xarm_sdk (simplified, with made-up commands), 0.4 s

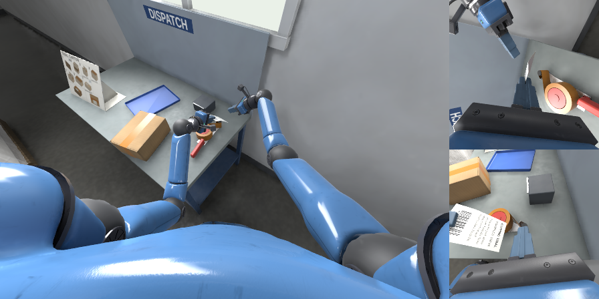R 750 43 182, 29 69 -67, 92 -39 0, 0. L 645 135 215, 78 -38 -50, -45 22 -87, 0. Base. Camera 97 9 787, 53 6 -84, 11 -99 0
right.set_servo_cartesian([750.5, 43.4, 182.2, 179.9, -48.0, 67.4])
right.set_gripper_position(0)
left.set_servo_cartesian([644.6, 134.7, 214.6, -120.0, -0.1, -115.7])
left.set_gripper_position(2)
base.move(0.0, 0.0, 0.0)

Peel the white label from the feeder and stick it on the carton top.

right.set_servo_cartesian([751.6, 42.4, 181.0, 180.0, -48.0, 67.3])
right.set_gripper_position(4)
left.set_servo_cartesian([645.9, 133.8, 213.7, -120.2, 0.0, -115.7])
base.move(-22.6, 2.8, 5.1)
